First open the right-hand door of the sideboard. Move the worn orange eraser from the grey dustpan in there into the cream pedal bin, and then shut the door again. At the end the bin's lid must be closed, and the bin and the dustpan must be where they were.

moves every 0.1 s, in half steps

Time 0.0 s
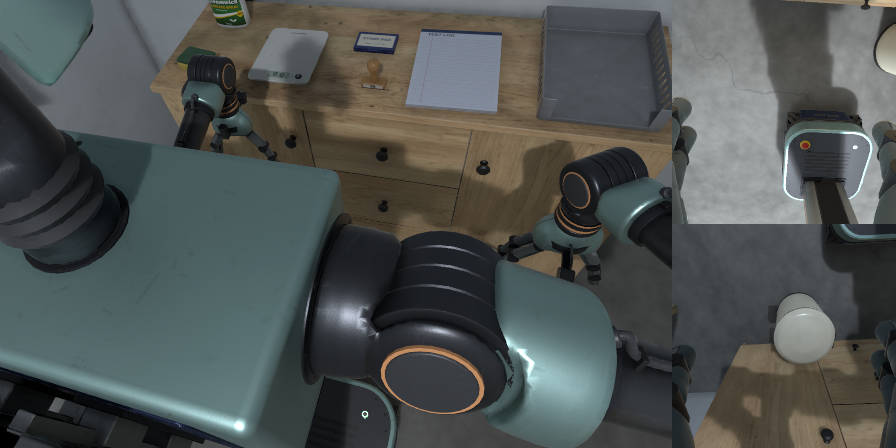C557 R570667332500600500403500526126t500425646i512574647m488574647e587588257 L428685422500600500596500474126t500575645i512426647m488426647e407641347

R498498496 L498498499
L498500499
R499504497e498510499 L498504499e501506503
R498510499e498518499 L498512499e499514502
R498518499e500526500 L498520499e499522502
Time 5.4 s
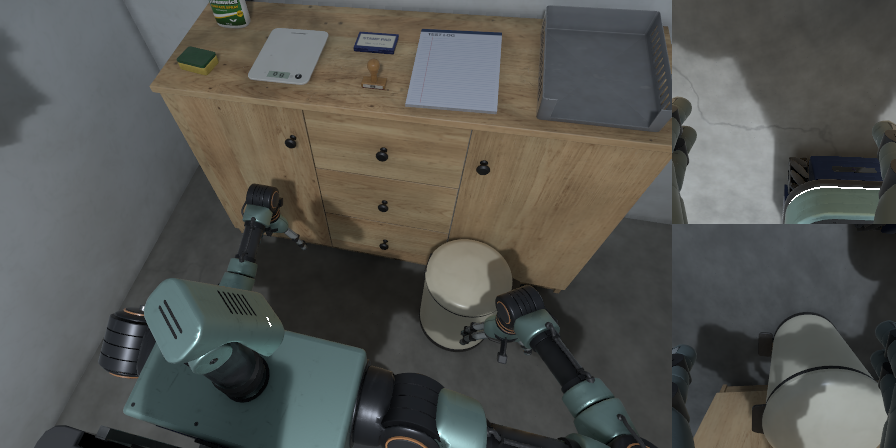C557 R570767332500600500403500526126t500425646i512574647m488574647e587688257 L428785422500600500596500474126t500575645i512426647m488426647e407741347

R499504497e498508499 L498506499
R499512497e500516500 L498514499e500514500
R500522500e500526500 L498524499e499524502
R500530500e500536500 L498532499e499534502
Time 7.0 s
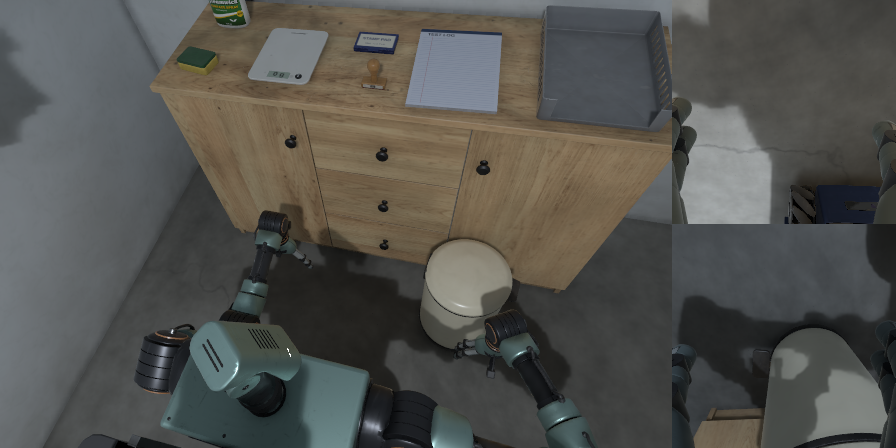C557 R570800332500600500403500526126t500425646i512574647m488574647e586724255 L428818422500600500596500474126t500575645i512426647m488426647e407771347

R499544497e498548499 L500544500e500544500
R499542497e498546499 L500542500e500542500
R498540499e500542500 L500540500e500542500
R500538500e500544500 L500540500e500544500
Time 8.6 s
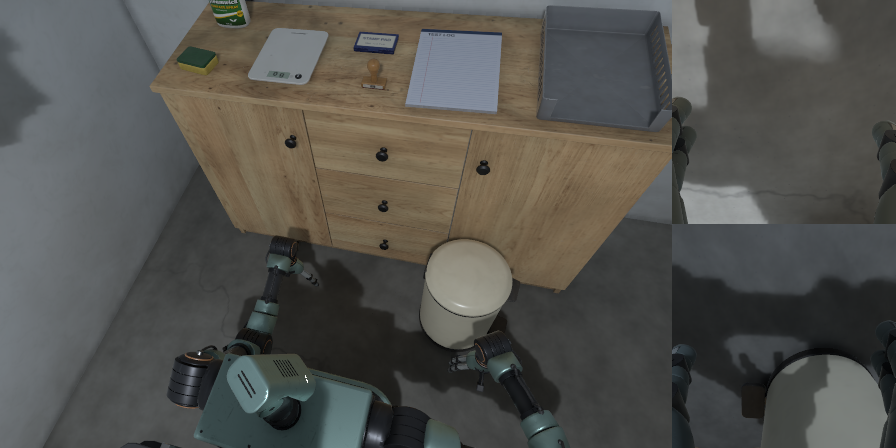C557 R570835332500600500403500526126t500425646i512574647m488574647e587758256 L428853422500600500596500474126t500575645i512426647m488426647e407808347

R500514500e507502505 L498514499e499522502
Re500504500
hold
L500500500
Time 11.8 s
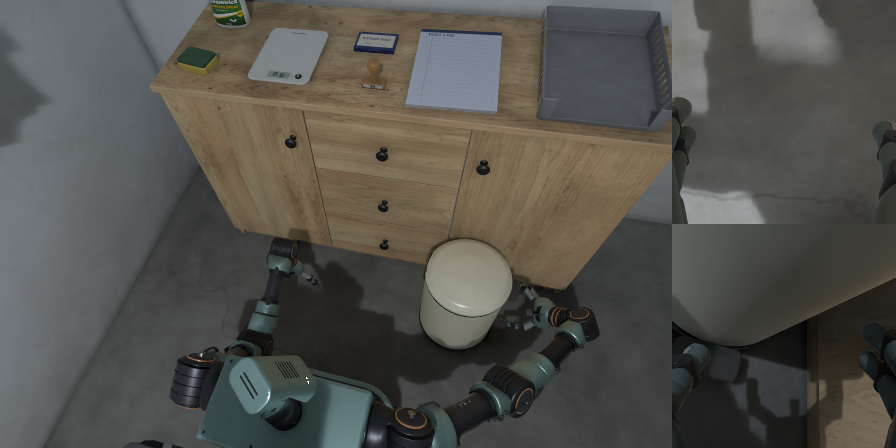C557 R608836384448566555516444582111t500435646i512564647m488564647e575779307 L428855422500600500596500474126t500575645i512426647m488426647e407811347

R498482518507508507500
hold
hold
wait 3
R497496498
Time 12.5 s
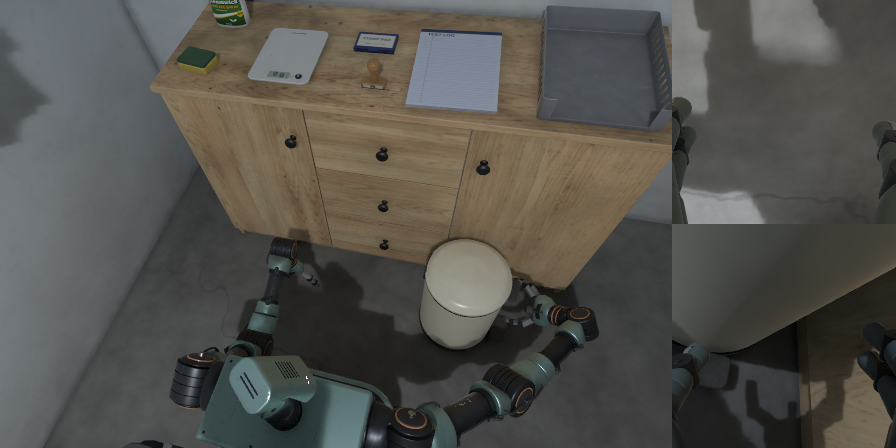C557 R608834386448563558519443580111t500435646i512564647m488564647e575779307 L428855422500600500596500474126t500575645i512426647m488426647e407811347

hold
hold
hold
R487496501
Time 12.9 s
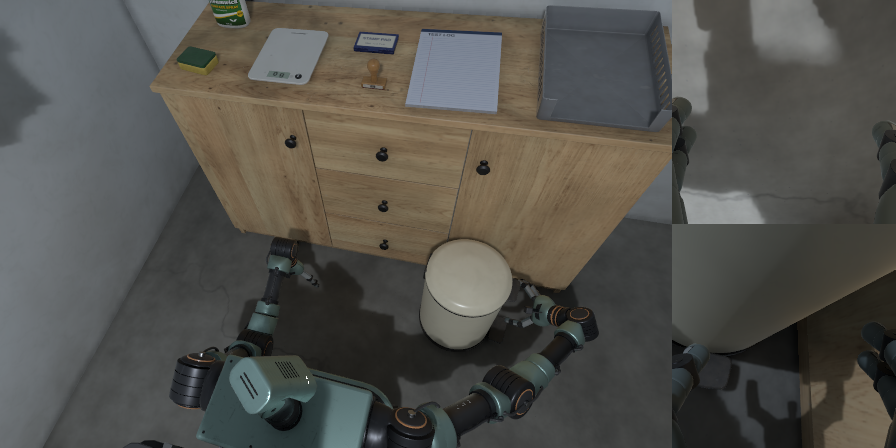C557 R607834386448563558519443580111t500435646i512564647m488564647e575780306 L428855422500600500596500474126t500575645i512426647m488426647e407811347

R474496506
R456498508
R443496509
R431496509
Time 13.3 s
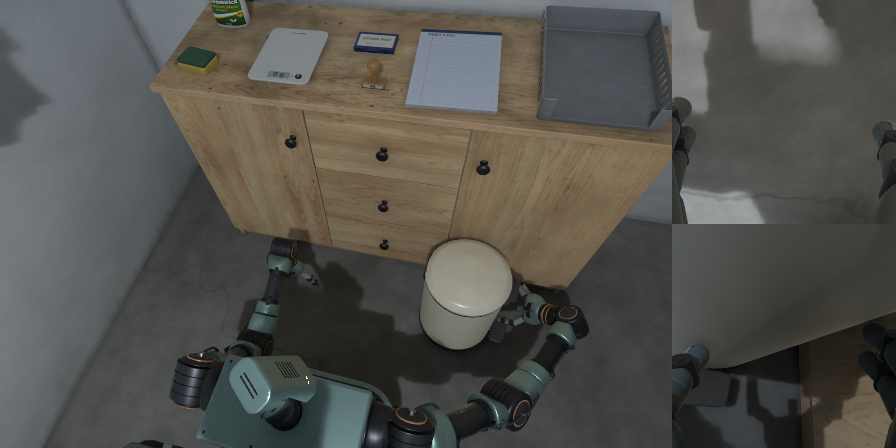C557 R600834388448564557519443580111t500435646i512564647m488564647e573787299 L428855422500600500596500474126t500575645i512426647m488426647e407811347

R426496510
R416496513t500501500
R414496512i500498500 L500498500
R414496512
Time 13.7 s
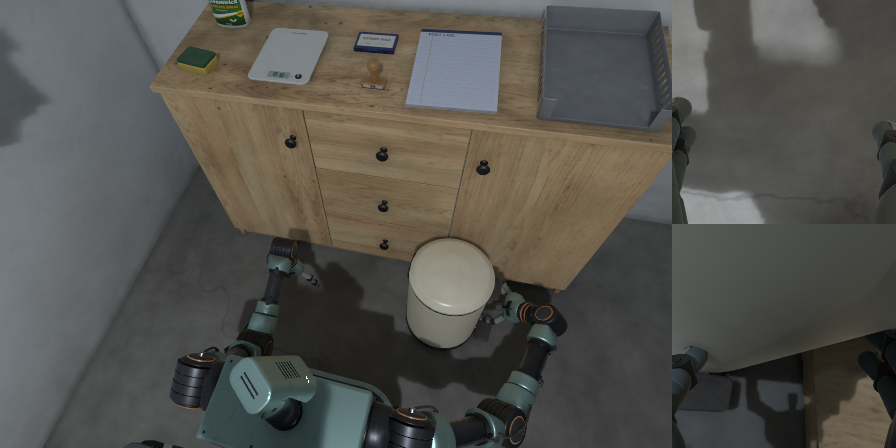C557 R585834389449564557519444580113t500434645i512565646m488564647e570794290 L428855422500600500596500474126t500575645i512426647m488426647e407811347

R416496513
R416496513t500502501
R416494513t500503501i500498501
R418494514
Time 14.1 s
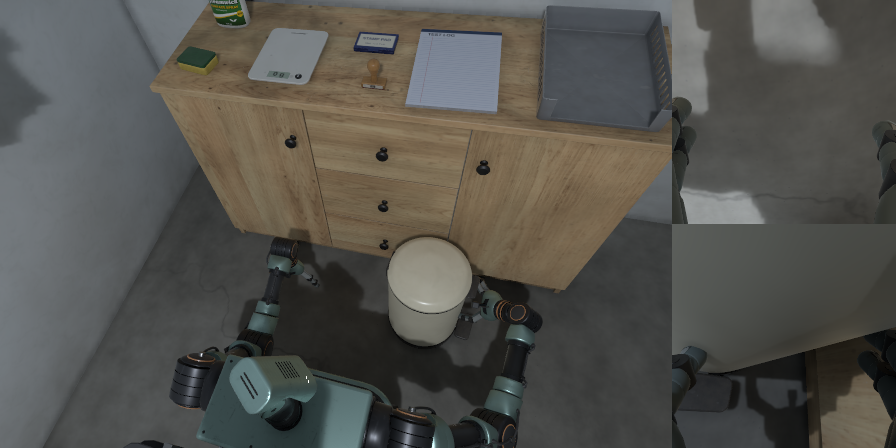C557 R569834392449564557519444580113t500434645i512564646m488564647e565800286 L428855422500600500596500474126t500575645i512426647m488426647e408811347

R418496514t500504501 L498500499
R418496514i500497501
R426496512t500504501
R440496510
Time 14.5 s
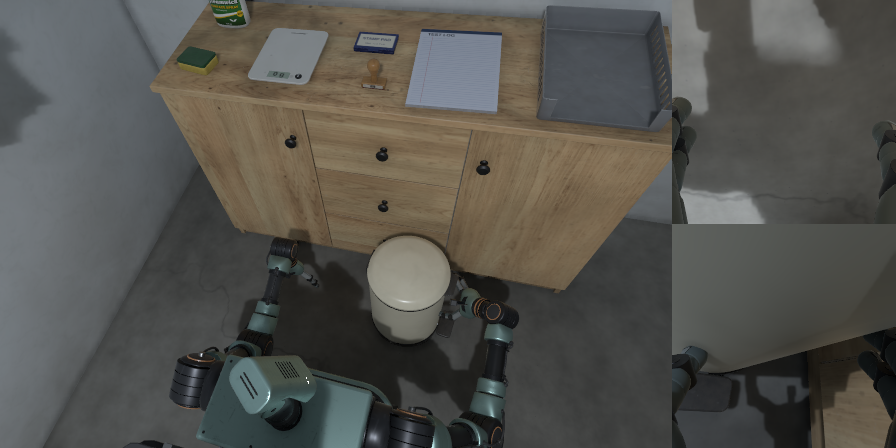C557 R554834394449564557519444580113t500434645i512564647m488564647e558806286 L428855422500600500596500474126t500575645i512426647m488426647e407811347

R453496509t500505501
R472494505 L500498500
hold
hold
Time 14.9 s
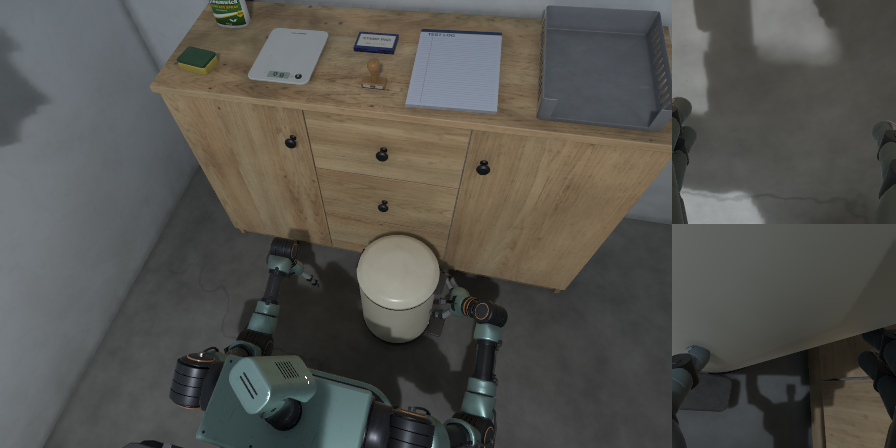C557 R548834395448564557519444580110t500436646i512563647m488564647e555808286 L428855422500600500596500474126t500575645i512426647m488426647e407811347

R499498502
R503496502502500501500t500505500i500495500m500497500
R523492499t500508501i500494501m500494501
R545482494499504504500t500518502i500487502m500486502
R553452500498514511500t500526501i500480502m500479502
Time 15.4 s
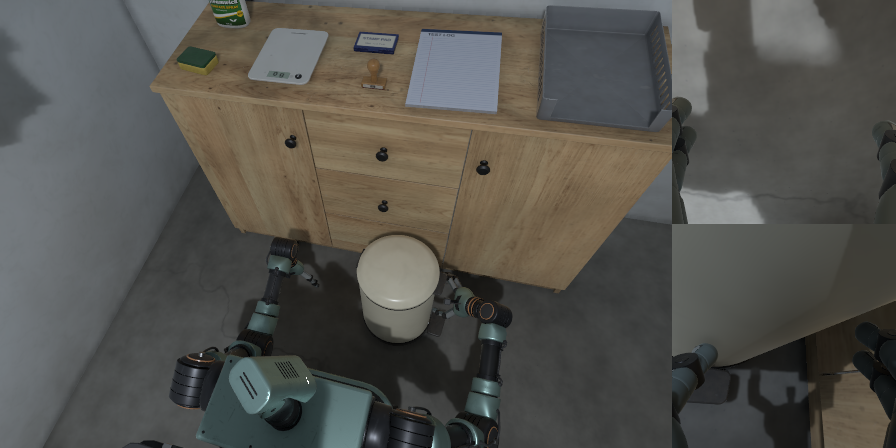C557 R552833394448563558521444580096t500444646i512557648m488558648e558806286 L428855422500600500596500474126t500575645i512426647m488426647e407811347

R546420510495524518500t500519500i500485501m500484501
R540400513493528522500t500491498i500502498m500502498
R539396514491530523500t500486499i500505498m500506498
R536396515493530524500t500488499m500505498
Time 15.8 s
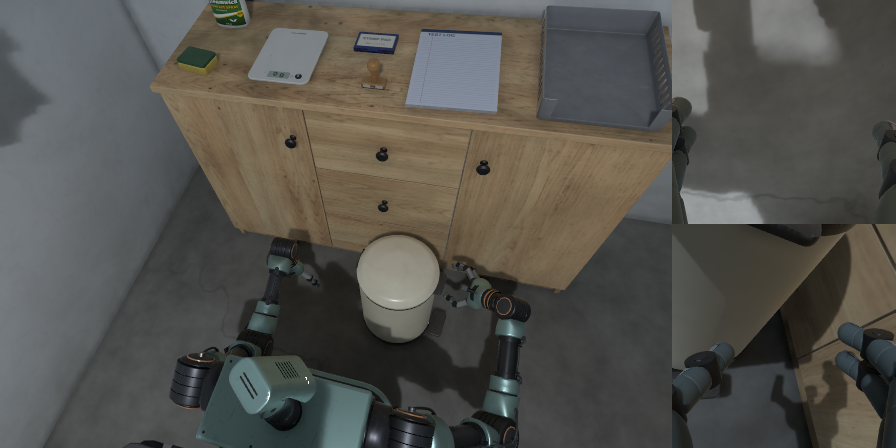C557 R561815397450559564543452577082t500450646i512549648m488549647e567798285 L428855422500600500596500474126t500575645i512426647m488426647e407811347

R536396515493530524500t500500499i500495499m500495499
R537396513491528523500t500504499i500498499m500498499
R536394515494530523500t500509500i500497500m500496500
R536396515494530523500t500516499i500492500m500491500
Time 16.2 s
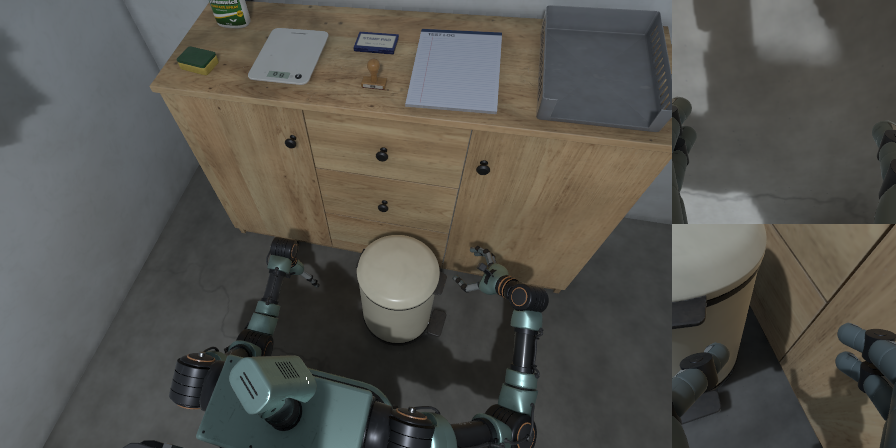C557 R569793400455554571565466567078t500452646i512546646m488547646e575789287 L428855422500600500596500474126t500575645i512426647m488426647e407811347

R536396515493530524500t500503500i500495500m500494500
R536394515493530524500t500499500i500495500m500496500
R531396514491530523500t500502500i500498500m500498500
R521404512491530523500t500512499i500493500m500493500
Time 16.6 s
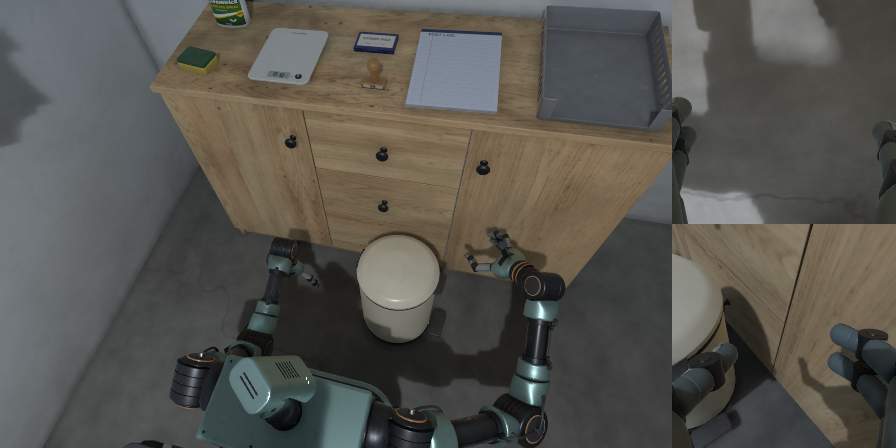C557 R577772403462551577583482553067t500457646i512541647m488540646e579782292 L428855422500600500596500474126t500575645i512426647m488426647e407811347

R509408511493530524500t500505500i500495500m500495500
R500412510493530524500t500503500i500495500m500495500
R493414510493530524500t500503500i500497500m500497500
R490416508494530523500t500501500i500498500m500499500
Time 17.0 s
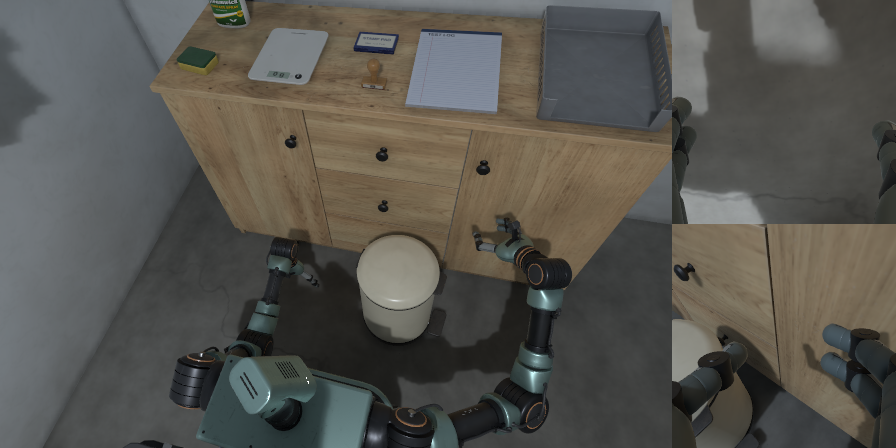C557 R578754405470550581594500535054t500465645i512535647m488535646e579777300 L428855422500600500596500474126t500575645i512426647m488426647e407811347

R487418508494530523500
R487416508493530524500
R485418507493528524500t500499500
R485416507493530524500
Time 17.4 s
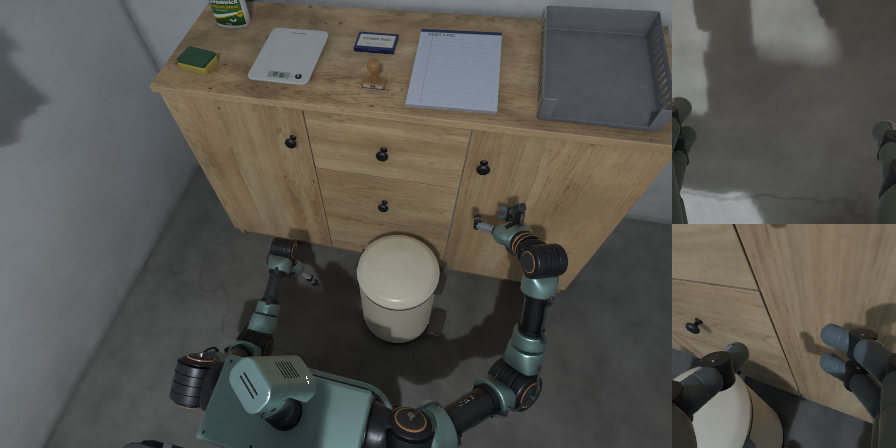C557 R576738407479550584598517514052t500465645i512535647m488534646e577772311 L428855422500600500596500474126t500575645i512426647m488426647e407811347

R487416508491530523500
R487418508491530523500
R487418508493528524500
R488422507494528523500
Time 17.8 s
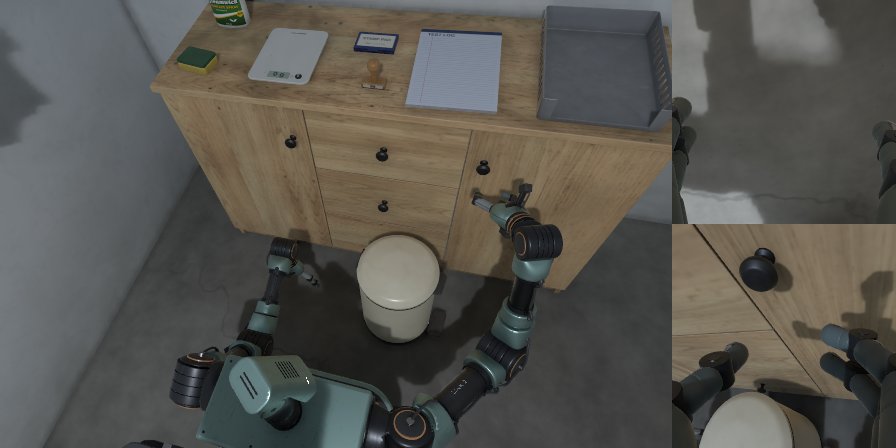C557 R574721409488551585594534493053t500465645i512534647m488535646e571762326 L428855422500600500596500474126t500575645i512426647m488426647e407811347

R490426508494526520500
R491438506494522515500
R492456504497516512500
R496476502498510506500
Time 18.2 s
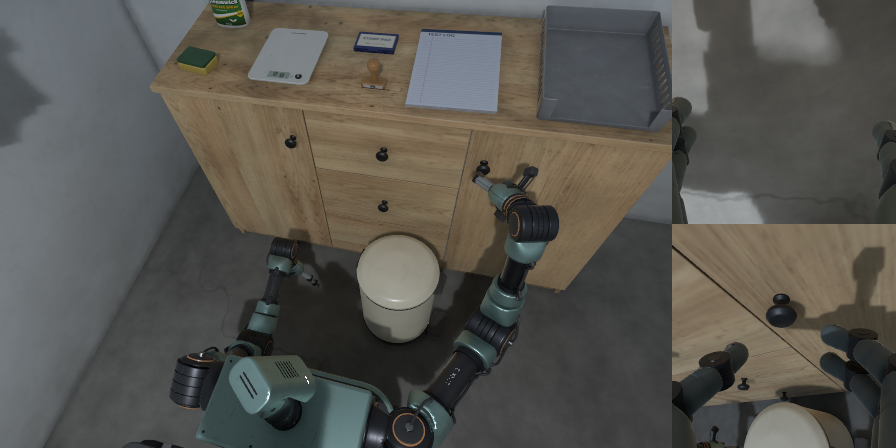C557 R573709410495554584586545477053t500465645i512534647m488535646e565752336 L428855422500600500596500474126t500575645i512426647m488426647e407811347

hold
hold
R499498497
R498498499
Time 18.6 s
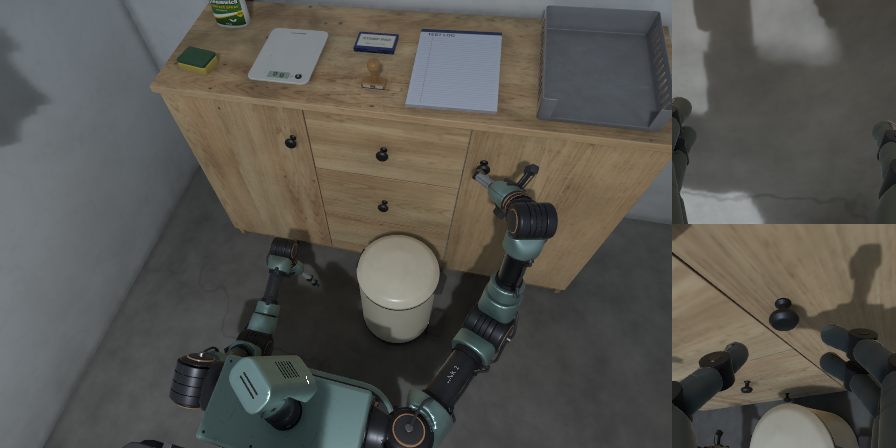C557 R572708411496554584586545475053t500465645i512534647m488535646e564751337 L428855422500600500596500474126t500575645i512426647m488426647e407811347

R497504508
R496512519
R497518529
R499520533
